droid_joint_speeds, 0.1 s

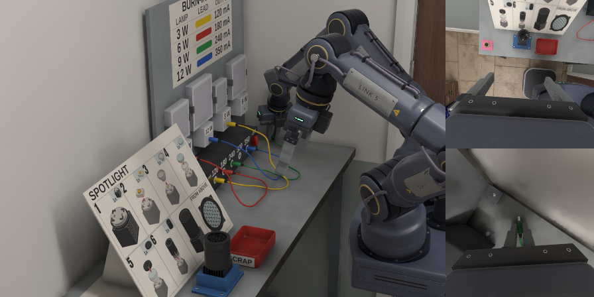R joints 12 47 -20 77 -27 30 47, 575 -487 22, 24 -30 -92, -79 -62 0, 12. L joints -42 -41 -18 112 -37 97 15, 236 343 341, 30 0 -96, 0 -100 0, 110. Torso joints 487. Base. Camera -178 1613 926, 37 -84 -39, -92 -40 -2

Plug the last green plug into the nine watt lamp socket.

[0.14, -0.22, 0.34, -0.01, -0.36, 0.26, 0.17, 1.00, 0.00, -0.01, -0.01, 0.03, -0.01, -0.02, 0.01, 0.00, 0.009, 0.000, 0.000, 0.00]
